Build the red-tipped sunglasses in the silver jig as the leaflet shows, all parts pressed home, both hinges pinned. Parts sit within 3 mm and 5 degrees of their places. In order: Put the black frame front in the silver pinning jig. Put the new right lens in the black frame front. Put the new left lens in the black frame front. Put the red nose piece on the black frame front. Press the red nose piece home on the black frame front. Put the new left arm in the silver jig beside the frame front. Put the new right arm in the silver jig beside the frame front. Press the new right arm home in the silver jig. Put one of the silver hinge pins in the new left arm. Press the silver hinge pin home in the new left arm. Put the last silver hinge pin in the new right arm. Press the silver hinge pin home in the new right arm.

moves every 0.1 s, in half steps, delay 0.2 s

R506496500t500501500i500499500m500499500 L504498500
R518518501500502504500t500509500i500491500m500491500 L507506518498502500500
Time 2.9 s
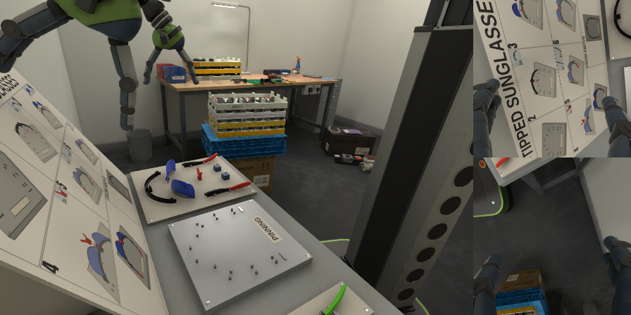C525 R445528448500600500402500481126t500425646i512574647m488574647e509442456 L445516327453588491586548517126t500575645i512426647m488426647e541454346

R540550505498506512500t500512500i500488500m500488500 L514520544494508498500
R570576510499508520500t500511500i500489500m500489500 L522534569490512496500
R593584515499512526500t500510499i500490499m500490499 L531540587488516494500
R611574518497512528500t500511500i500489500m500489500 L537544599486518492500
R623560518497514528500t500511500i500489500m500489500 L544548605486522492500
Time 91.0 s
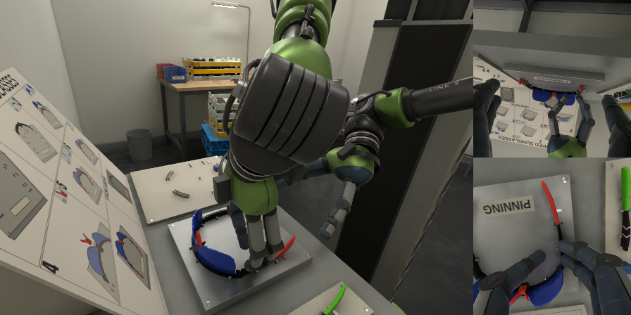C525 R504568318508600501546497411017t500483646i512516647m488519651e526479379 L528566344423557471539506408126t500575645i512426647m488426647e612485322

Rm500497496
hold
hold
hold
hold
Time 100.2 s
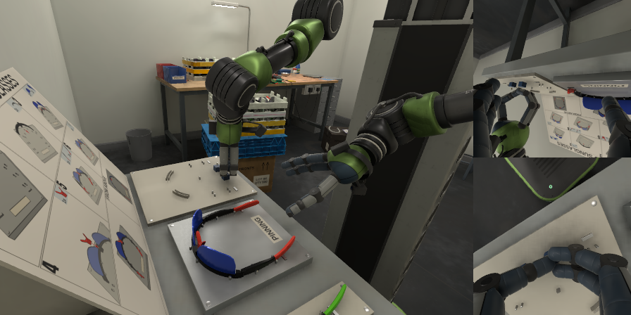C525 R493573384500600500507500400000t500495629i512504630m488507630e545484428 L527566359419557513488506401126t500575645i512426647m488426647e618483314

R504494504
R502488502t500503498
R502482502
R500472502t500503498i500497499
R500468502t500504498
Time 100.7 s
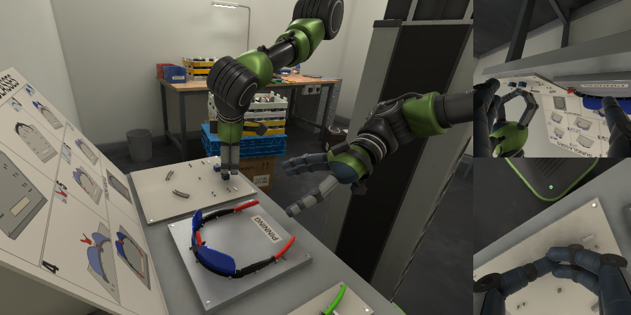C525 R494573385500600500507500400000t500495629i512504630m488506630e546484428 L527566359419557513488506401126t500575645i512426647m488426647e618483314

R500474500m500498499
Rm500497499
hold
Rt500502499i500498499m500499499
Rt500500501i500499500m500500501
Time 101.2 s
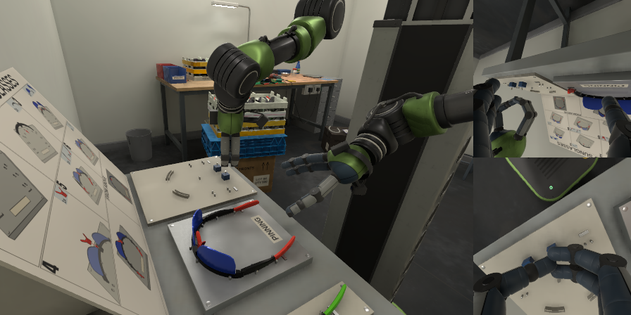C525 R494568385500600500507500400000t500496628i512504630m488505630e547483430 L527566359419557513488506401126t500575645i512426647m488426647e618483314

Rt500501500
Rt500501500
Rt500501499m500499499
Rm500499499
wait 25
R500504500
R500512498t500498500i500502500m500502500
R500516498t500492500i500508500m500507500
R500518498t500489500i500511500m500510500
Rt500490500i500510500m500509500
hold
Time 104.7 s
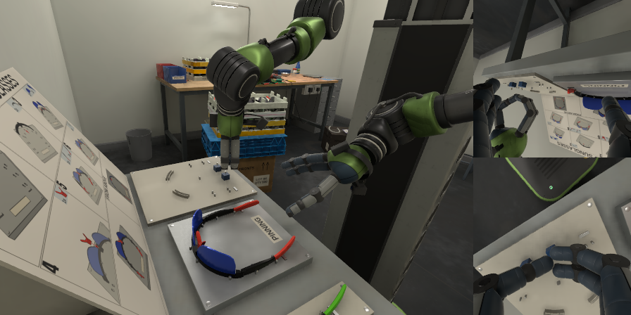C525 R494569385500600500507500400000t500493629i512506630m488507630e546484429 L527566359419557513488506401126t500575645i512426647m488426647e618483314

R500502500
Ri500501500
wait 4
R500504498t500501500i500499500m500499500
R500510498t500505497i500496498m500496498
R500514498t500501499i500499499m500499499
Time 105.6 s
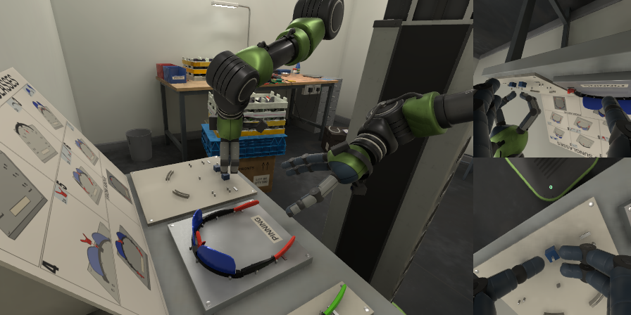C525 R493571385500600500507500400016t500483629i512516631m488516630e546484429 L527566359419557513488506401126t500575645i512426647m488426647e618483314

R502514500t500505497i500496498m500496498
R502512500t500500501i500500501m500500501
R502510500t500503499i500497499m500497499
Rt500497502i500501501m500502501
Rt500501500i500499500m500499500
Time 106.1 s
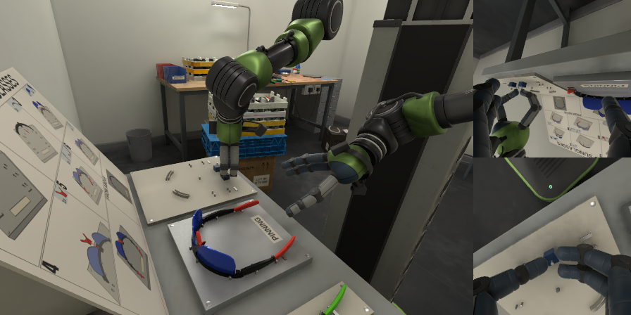C525 R493573384500600500507500400009t500487627i512513629m488513629e545484428 L527566359419557513488506401126t500575645i512426647m488426647e618483314

Rt500498502i500501501m500501501
Rt500502501i500498501m500498501
Rt500501500i500499500m500499500
Rt500502501i500498501m500498501
Rt500503498i500498499m500498499
Rt500499500i500500501m500500501
Rt500500501m500500501
hold
Rt500500501
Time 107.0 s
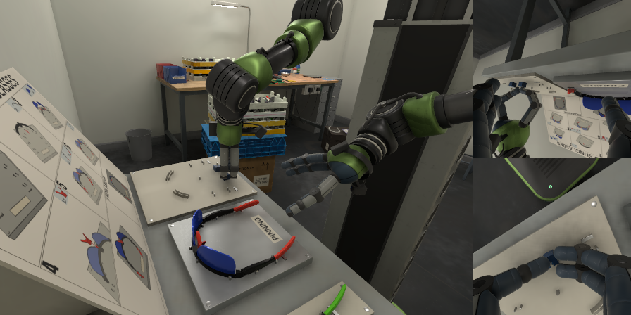C525 R493574384500600500507500400006t500488628i512511631m488511630e545484427 L527566359419557513488506401126t500575645i512426647m488426647e618483314

Rm500500499
hold
hold
R500502502
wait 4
Rt500505500i500494500m500496501
hold
Rt500505500i500494499m500495500
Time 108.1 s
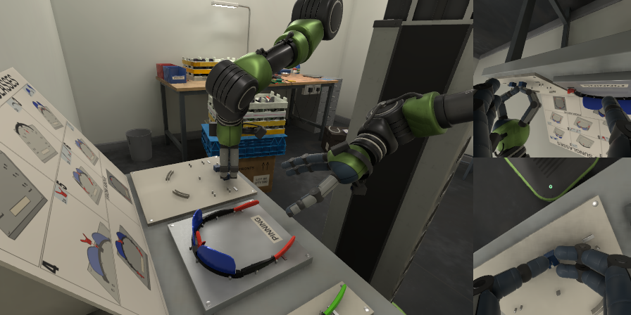C525 R493574384500600500507500400006t500488630i512511631m488511630e545484427 L527566359419557513488506401126t500575645i512426647m488426647e618483314

Rt500501499i500499499m500499499
R500498500t500501499i500500499m500499499
R500494500
R500492500i500499500
hold
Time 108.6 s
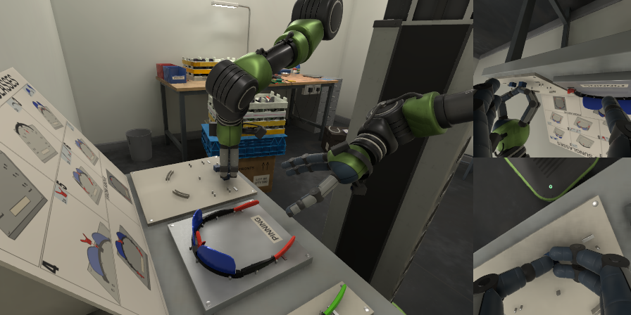C525 R493574384500600500507500400000t500492629i512506630m488508631e545484427 L527566359419557513488506401126t500575645i512426647m488426647e618483314

hold
hold
Rt500501500m500499500
hold
hold
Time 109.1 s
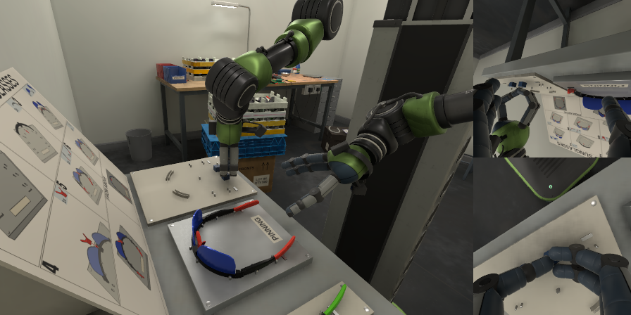C525 R493573384500600500507500400000t500493629i512505630m488507630e545484428 L527566359419557513488506401126t500575645i512426647m488426647e618483314

Rt500502499i500499499m500499499
hold
hold
Ri500498499m500498499
Rt500502499
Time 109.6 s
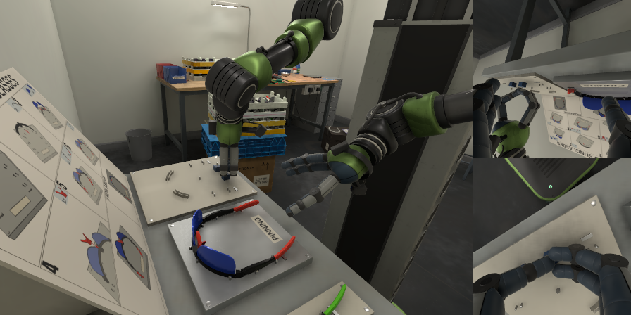C525 R493573384500600500507500400000t500494629i512505630m488507630e545484428 L527566359419557513488506401126t500575645i512426647m488426647e618483314

hold
hold
Rm500497499
Rt500503498i500498499
hold
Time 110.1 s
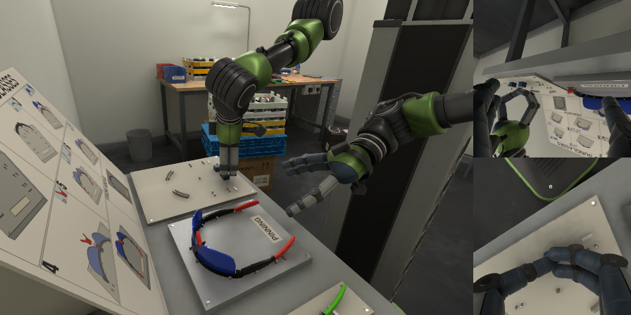C525 R493574384500600500507500400000t500494629i512504630m488507630e545484428 L527566359419557513488506401126t500575645i512426647m488426647e618483314

Rt500502499
Rt500501499i500499500m500498499
hold
hold
R502500502
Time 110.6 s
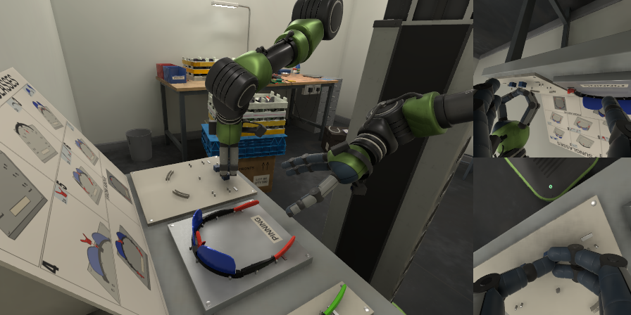C525 R493573384500600500507500400000t500494629i512504630m488506630e545484428 L527566359419557513488506401126t500575645i512426647m488426647e618483314

R504500504
hold
R504498504
R504496504
R504492504t500502499
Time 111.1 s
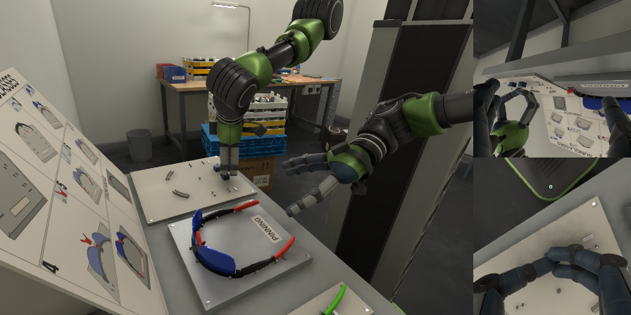C525 R493573385500600500507500400000t500494628i512504630m488506630e545484428 L527566359419557513488506401126t500575645i512426647m488426647e618483314

R502486502
R502478502
R500472500t500502499i500498499
R500470500m500498499
R500478500t500503499m500497499
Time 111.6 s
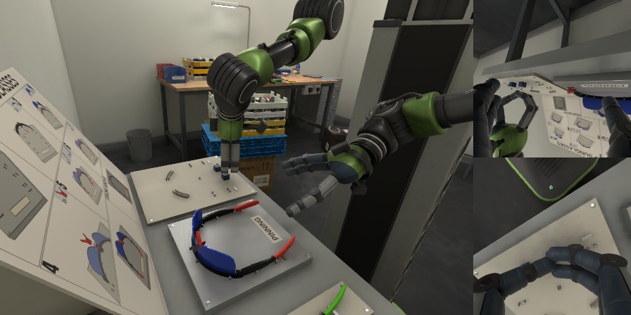C525 R494571385500600500507500400000t500495628i512504630m488506630e546484429 L527566359419557513488506401126t500575645i512426647m488426647e618483314

Rt500503498i500497498
R502496502t500504498m500497498
Rt500502499i500498499m500499499
Rt500500501i500499500m500500499
Rm500500501
R500502500t500499500i500501500m500501500
R500508498t500495500i500505500m500505500
R500514498t500490500i500510500m500509500
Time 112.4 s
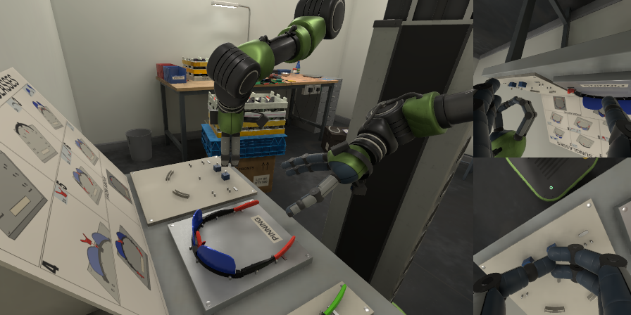C525 R494568385500600500507500400000t500495629i512504630m488505630e547483430 L527566359419557513488506401126t500575645i512426647m488426647e618483314

R500518498t500489501i500511501m500510501
R500516498
Ri500504500m500503500
R500504500
hold
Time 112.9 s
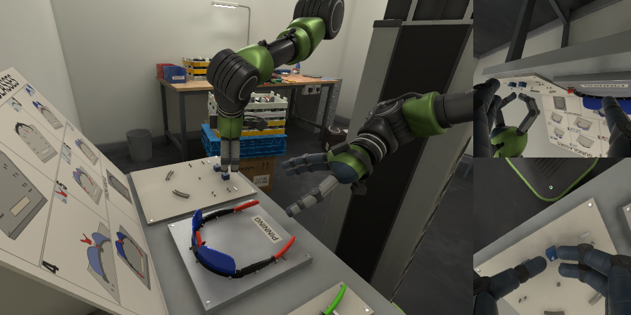C525 R494570385500600500507500400014t500484629i512515631m488515631e546484429 L527566359419557513488506401126t500575645i512426647m488426647e618483314

hold
R500506502t500502499i500499500m500499500
R500512502t500505498i500497499m500497499
R500514500t500502499i500499500m500499500
R500514500t500504498i500497499m500496499
R500512500t500500501i500499500m500499500
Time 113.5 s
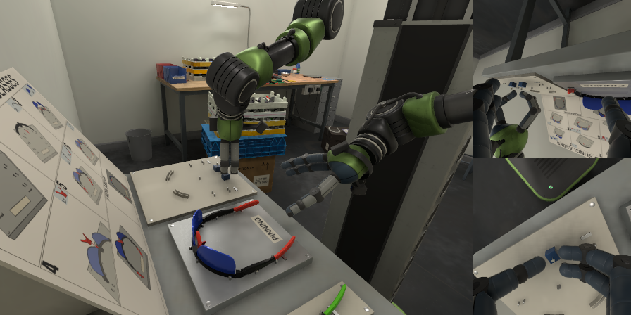C525 R493572385500600500507500400013t500485629i512515630m488515630e546484428 L527566359419557513488506401126t500575645i512426647m488426647e618483314

R502510500498500500500t500499501
R502506502i500500501m500501501
R502504502
hold
Rt500502500i500497500m500498500
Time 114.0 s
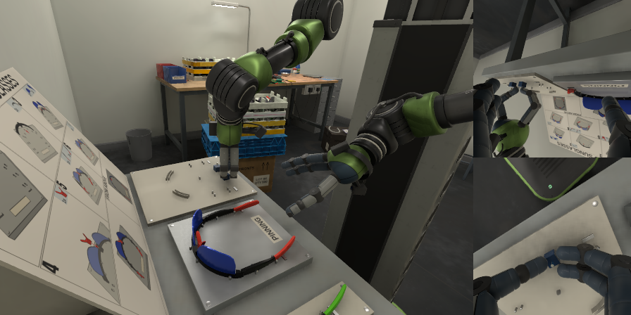C525 R493574385500600500507500400010t500486629i512514630m488513630e545484428 L527566359419557513488506401126t500575645i512426647m488426647e618483314

Rt500502499i500498499m500498499
Rt500502501i500498500m500498500
Rt500503499i500498499m500498499
Rt500499500i500500501m500500501
Rt500500501
Rt500499501
hold
hold
hold
Ri500499499m500500499
hold
hold
hold
R502498500
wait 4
Rt500505500i500495500m500496500
hold
Rt500505500i500495500m500495500
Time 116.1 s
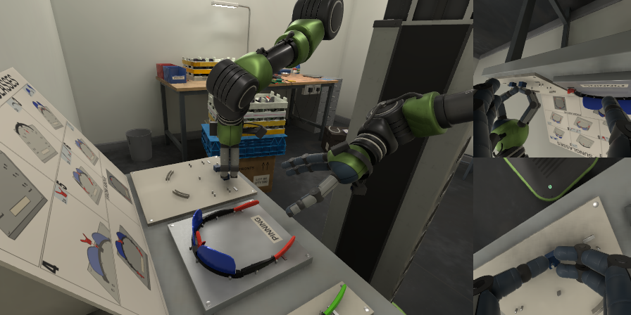C525 R494574385500600499507499400006t500488629i512511630m488511630e545484428 L527566359419557513488506401126t500575645i512426647m488426647e618483314

Rt500504500i500496500m500495500
Rt500501499i500500499m500499500
Ri500501500m500501500
Rm500501499
Rt500501500m500499499
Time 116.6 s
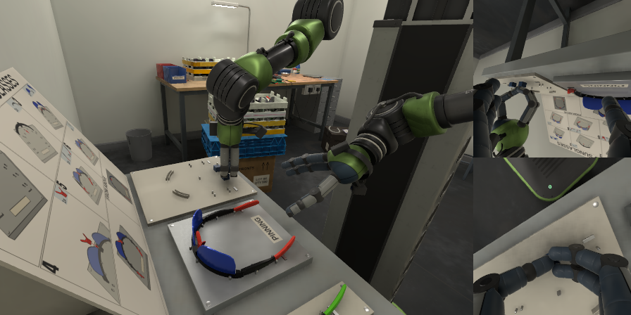C525 R493574385500600499507499400000t500493630i512505630m488507631e545484428 L527566359419557513488506401126t500575645i512426647m488426647e618483314

hold
hold
R500498502
R500496502i500499500
R502494502
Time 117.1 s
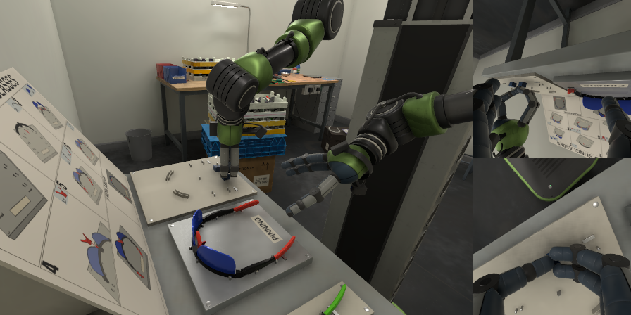C525 R494574385500600499507499400000t500493629i512506630m488508630e545484428 L527566359419557513488506401126t500575645i512426647m488426647e618483314

hold
R502496500
hold
hold
hold
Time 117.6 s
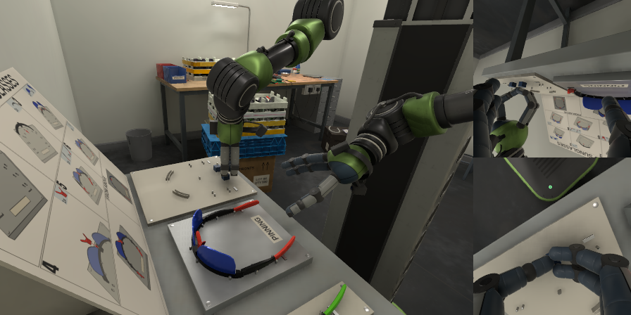C525 R494574385500600499507499400000t500493630i512505630m488507630e546484428 L527566359419557513488506401126t500575645i512426647m488426647e618483314

hold
Rt500501499
hold
Rm500498499
hold
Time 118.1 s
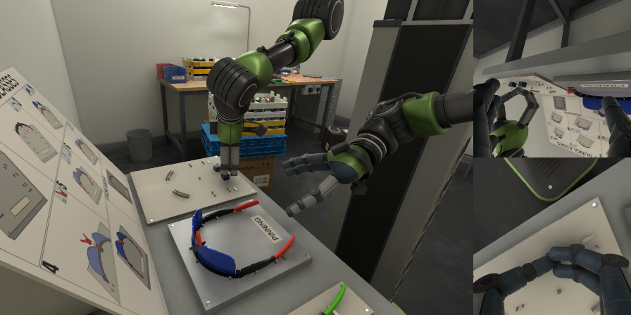C525 R494573385500600499507499400000t500493629i512505630m488507630e546484428 L527566359419557513488506401126t500575645i512426647m488426647e618483314

hold
Rt500502499i500499499
Ri500498499m500498499
hold
hold
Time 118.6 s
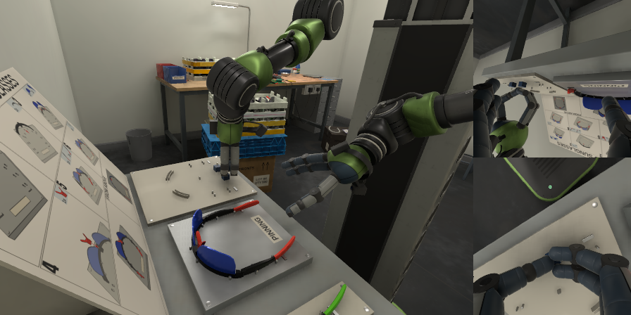C525 R494573385500600499507499400000t500494629i512505630m488507630e546484428 L527566359419557513488506401126t500575645i512426647m488426647e618483314

Rt500503499m500497499
Rt500503498
Ri500498499
Rm500497498
Rt500502499
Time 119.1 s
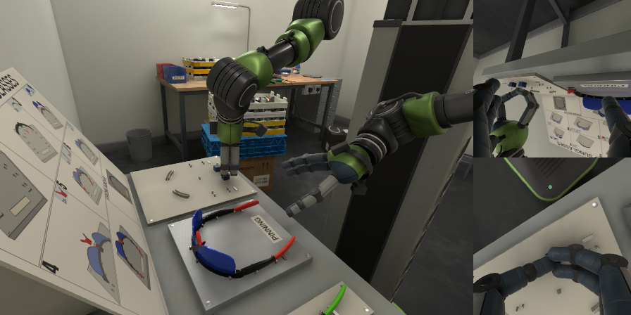C525 R494573385500600499507499400000t500495629i512504630m488507630e546484428 L527566359419557513488506401126t500575645i512426647m488426647e618483314

Rt500503499m500497499
hold
hold
Rt500503498i500497499m500496498
Rt500503498
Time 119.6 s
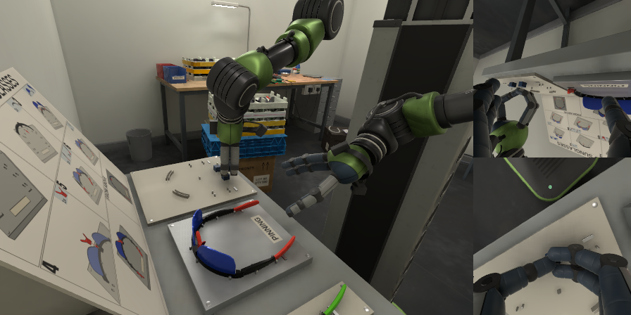C525 R494573385500600499507499400000t500495629i512504630m488506630e546484428 L527566359419557513488506401126t500575645i512426647m488426647e618483314

Rt500504498
Rt500504498
hold
Ri500497499
hold
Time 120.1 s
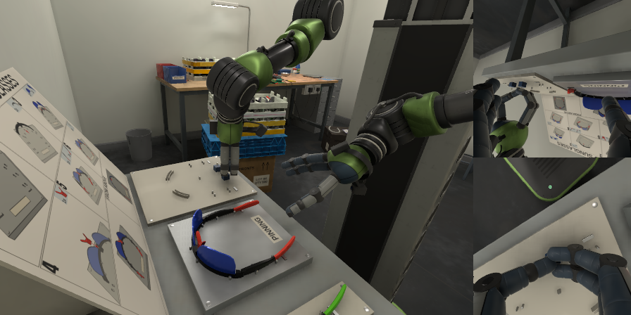C525 R494573385500600499507499400000t500496628i512504630m488506631e546484428 L527566359419557513488506401126t500575645i512426647m488426647e618483314

hold
Rt500503499
R502500500t500502499i500498499m500497498
hold
R504502498
Rt500501500m500498499
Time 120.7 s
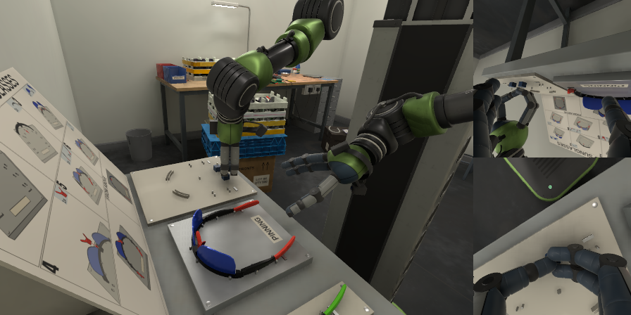C525 R494574385500600499507499400000t500496628i512504630m488506631e546484428 L527566359419557513488506401126t500575645i512426647m488426647e618483314

R502504498i500499500
hold
hold
Rt500499500i500501500m500500499
Rt500495500i500504500m500503499
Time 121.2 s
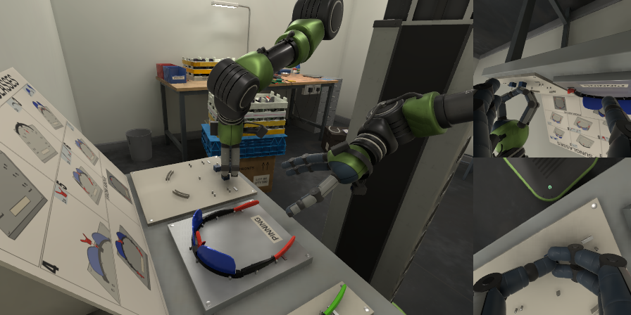C525 R494574384500600499507499400000t500496629i512504631m488506631e545484428 L527566359419557513488506401126t500575645i512426647m488426647e618483314

Rt500493501i500506500m500505500
Rt500493501i500506500
hold
hold
hold
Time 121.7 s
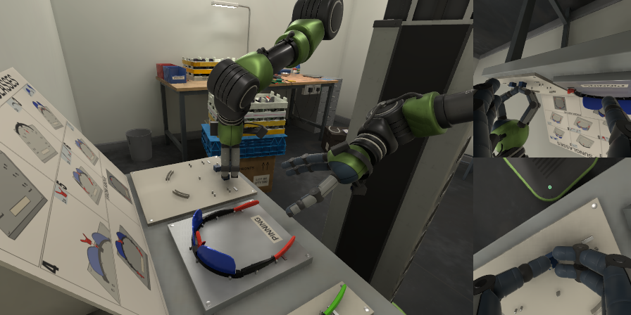C525 R494574384500600499507499400004t500489630i512510631m488510631e545484428 L527566359419557513488506401126t500575645i512426647m488426647e618483314

hold
R500498502t500501500
hold
R498500504
R498500502
R498500502
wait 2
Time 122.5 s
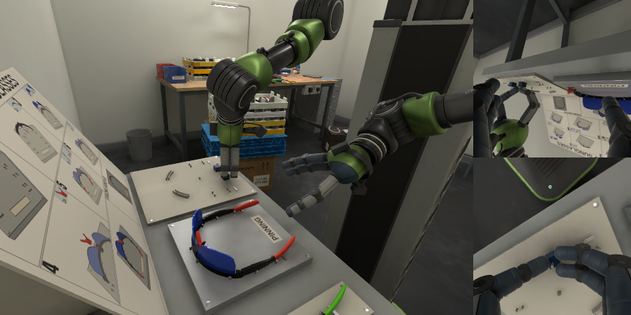C525 R494574385500600499507499400006t500488630i512511631m488511631e546484428 L527566359419557513488506401126t500575645i512426647m488426647e618483314

hold
R500500502
R498500502
hold
hold
hold
hold
R502498500
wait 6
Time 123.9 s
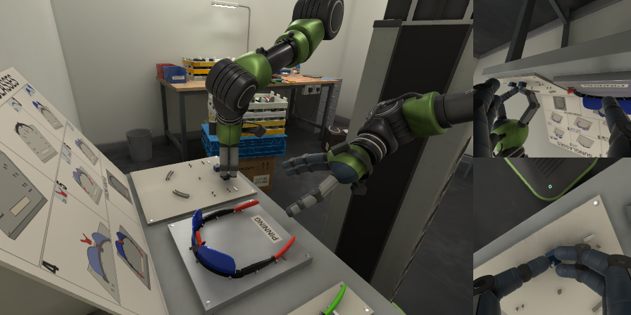C525 R493574385500600499507499400005t500488630i512511631m488511631e546484428 L527566359419557513488506401126t500575645i512426647m488426647e618483314

hold
hold
hold
R502500500
hold
hold
hold
R500500502
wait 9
Rt500505500i500495500m500495500
hold
Rt500505500i500495500m500494500
Rt500501499i500499499m500499499
hold
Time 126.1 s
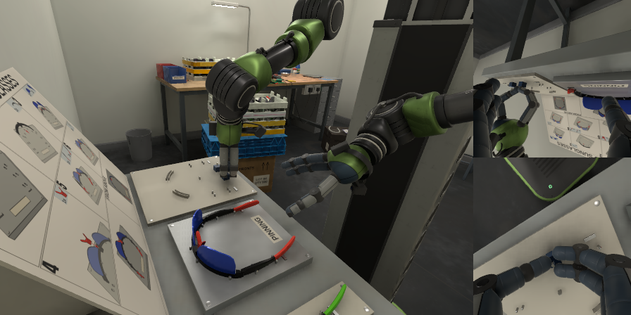C525 R493574385500600499507499400000t500492630i512508631m488508631e546484428 L527566359419557513488506401126t500575645i512426647m488426647e618483314

Ri500501500
Rt500501499m500499499
Rt500501500
hold
hold
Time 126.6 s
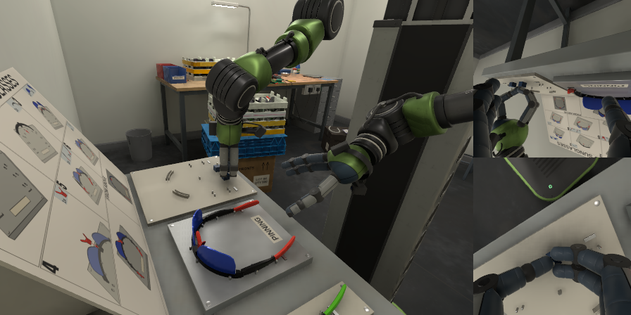C525 R493574385500600499507499400000t500492629i512507630m488507631e546484428 L527566359419557513488506401126t500575645i512426647m488426647e618483314

R502498500
R502496500
R502494500
hold
R502496500
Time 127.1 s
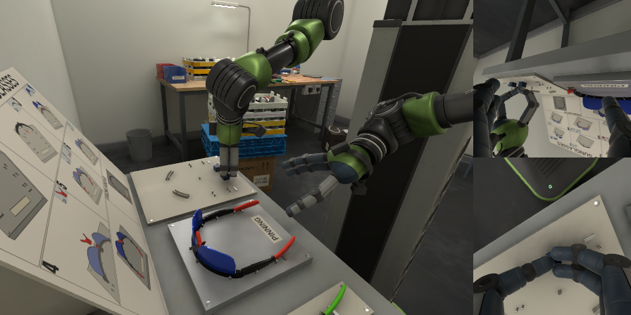C525 R493574385500600499507499400000t500493629i512507630m488507631e546484428 L527566359419557513488506401126t500575645i512426647m488426647e618483314

hold
hold
hold
Rt500502499i500499500m500498500
hold
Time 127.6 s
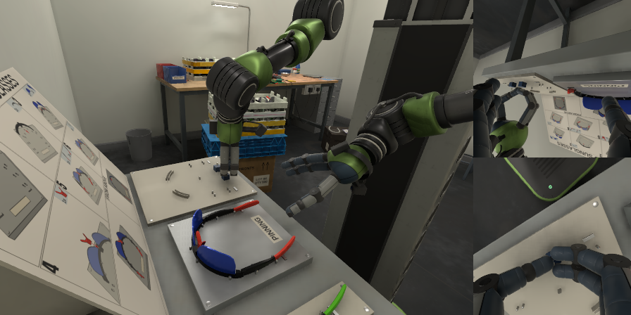C525 R493573385500600499507499400000t500493629i512507630m488507631e546484428 L527566359419557513488506401126t500575645i512426647m488426647e618483314

hold
Rm500498499
hold
hold
Ri500499499
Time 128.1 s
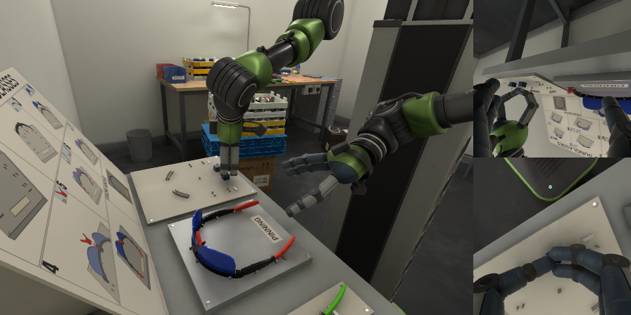C525 R493573385500600499507499400000t500494629i512506630m488507631e546484428 L527566359419557513488506401126t500575645i512426647m488426647e618483314

hold
Rm500498499
hold
hold
hold
hold
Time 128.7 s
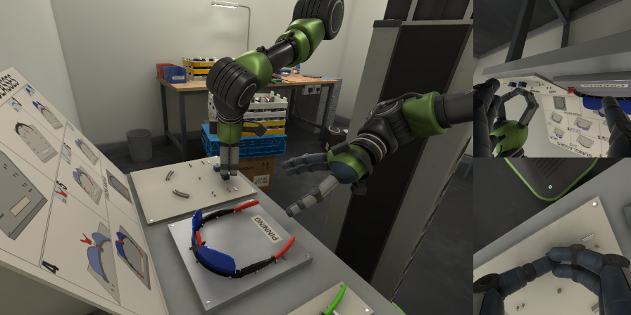C525 R493573385500600499507499400000t500494629i512506630m488506631e546484428 L527566359419557513488506401126t500575645i512426647m488426647e618483314

hold
hold
Rt500502499m500497498
hold
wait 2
R500498500
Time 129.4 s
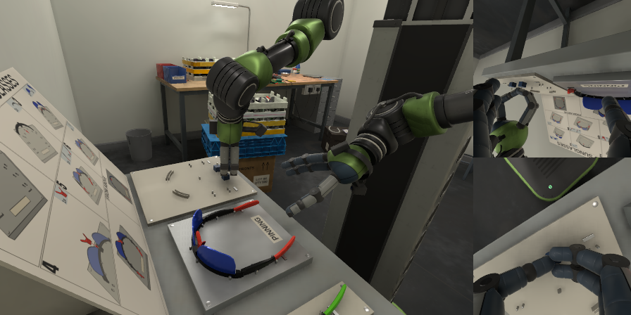C525 R493573385500600499507499400000t500494629i512506630m488506630e546484428 L527566359419557513488506401126t500575645i512426647m488426647e618483314

R500494502
R500488502
R502480502
R502472500
R502468500
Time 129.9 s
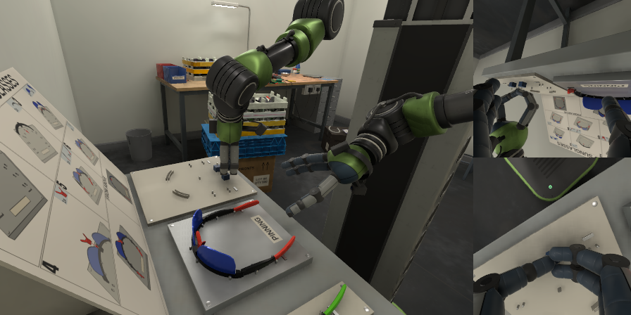C525 R493573385500600499507499400000t500494629i512506630m488506630e546484428 L527566359419557513488506401126t500575645i512426647m488426647e618483314

R502474500
hold
hold
R500498502
hold
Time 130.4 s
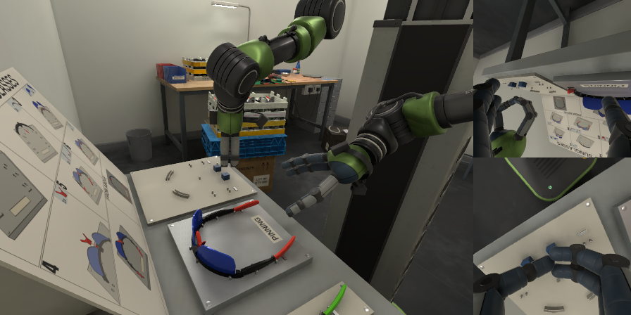C525 R494568385500600499507499400000t500494629i512506630m488506630e547483430 L527566359419557513488506401126t500575645i512426647m488426647e618483314

hold
R501500482498504502500
R503500462496508502500
R506500432494514504500
R507500412492518504500
R506500396490522504500
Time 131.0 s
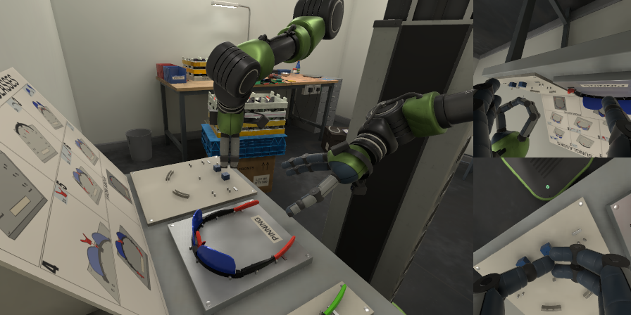C525 R494567381499600498505498400000t500494629i512506630m488506630e546484429 L527566359419557513488506401126t500575645i512426647m488426647e618483314

R506500388488522504500t500502499i500499500m500498499
R508502386488522504500
R508502388488524504500t500503498
R504504398490526502500m500497499
R501506410490526498500
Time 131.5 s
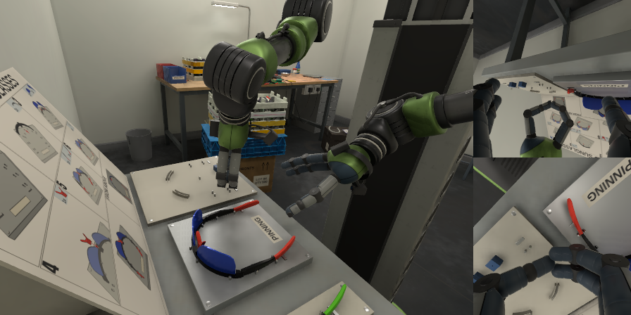C525 R495568362495600493491492401000t500494629i512505630m488506630e537485420 L527566359419557513488506401126t500575645i512426647m488426647e618483314

R498508428492526496500
R496508444494522496500i500499499
R497506466498514498500
Rt500501500i500499500m500498499
hold
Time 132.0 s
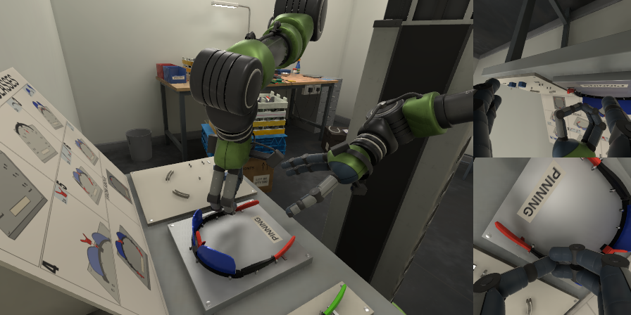C525 R494570342493599488472486405000t500495628i512505629m488505631e530485406 L527566359419557513488506401126t500575645i512426647m488426647e618483314

hold
hold
R498498502502486500500
R498498500506472502500
R496498500510460504500
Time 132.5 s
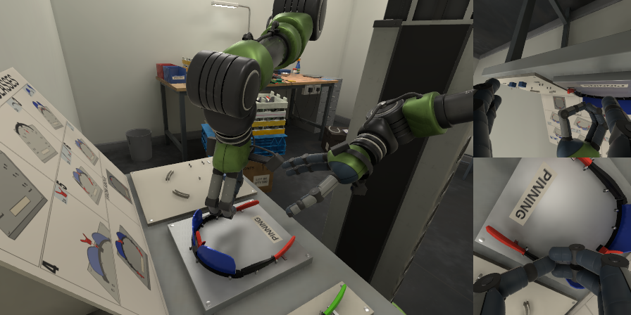C525 R494570341493599488470487405000t500495629i512505630m488505631e529485404 L527566359419557513488506401126t500575645i512426647m488426647e618483314

R496500500512456504500
R496500502512454504500
R496498502512454502500
R496498502512454502500
R496498500512456502500
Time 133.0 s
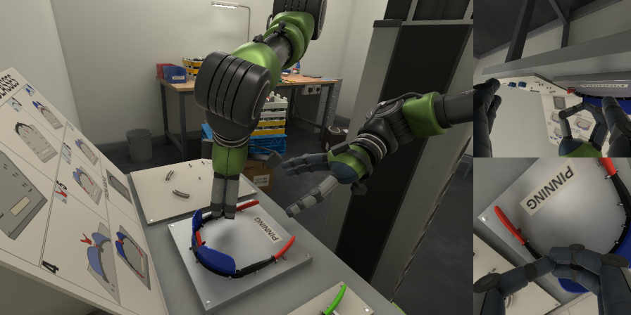C525 R493570341494600493499493400000t500495629i512505630m488505631e529485402 L527566359419557513488506401126t500575645i512426647m488426647e618483314

R496498500510456500500
R498498500510456500500
R498498502510454500500
R496500502510454500500
R496500502510454498500
